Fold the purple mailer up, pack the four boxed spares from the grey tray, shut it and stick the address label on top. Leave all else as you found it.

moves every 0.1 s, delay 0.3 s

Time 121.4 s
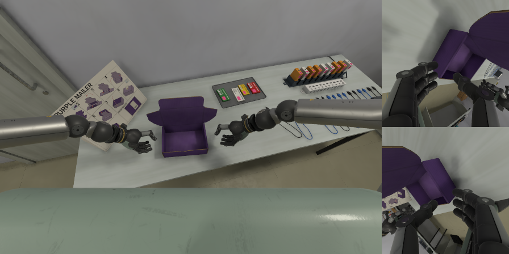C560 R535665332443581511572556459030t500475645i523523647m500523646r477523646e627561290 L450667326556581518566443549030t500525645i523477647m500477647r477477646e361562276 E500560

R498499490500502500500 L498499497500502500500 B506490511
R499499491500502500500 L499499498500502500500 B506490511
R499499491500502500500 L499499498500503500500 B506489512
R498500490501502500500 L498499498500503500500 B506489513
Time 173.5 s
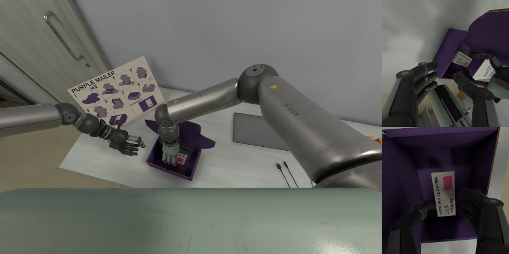C560 R478674315499600496467496406059t500461645i523538647m500538646r477538646e543567323 L437666320558581492581443515030t500525645i523477647m500477647r477477646e362558277 E500560

hold
hold
R501500499
hold
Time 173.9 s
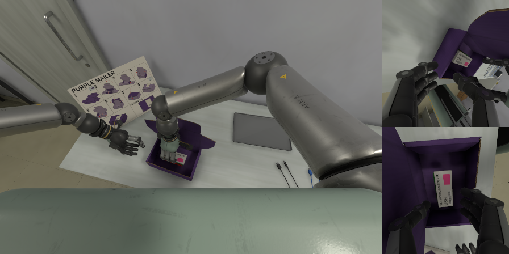C560 R478668316499600496467496406060t500460645i523538647m500538646r477538646e544563324 L437666320558581492581443515030t500525645i523477647m500477647r477477646e362558277 E500560

L502499499 B499501499
R502499500 B499502498
R503499500500499500500 L502499499500499500500 B499504497
R503499501 L502499499 B498504497
R502500501500499500500 L503499500 B497505496
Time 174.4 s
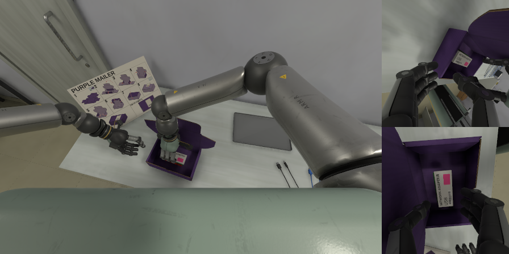C560 R478668316499600496467496406060t500460645i523538647m500538646r477538646e544563324 L437666320558581492581443515030t500525645i523477647m500477647r477477646e362558277 E500560

R503499501 L504499500500499500500 B497506495
R505499501500499500500 L504499500 B497507494
R504499502500498500500 L504499500500499500500 B497507494
R504500502 L504499500500498500500 B496508493
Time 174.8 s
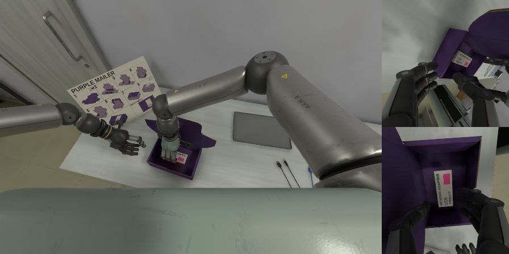C560 R479668317499600496468496405060t500460645i523538647m500538646r477538646e545563324 L438666320558581492581443516030t500525645i523477647m500477647r477477646e362558277 E500560

R505500502500499500500 L504499500 B495509492
R505499502500498500500 L505499500501498500500 B495510491
R505499502 L505499500501498500500 B495511491
R506499503500498500500 L505499500500498500500 B495511491
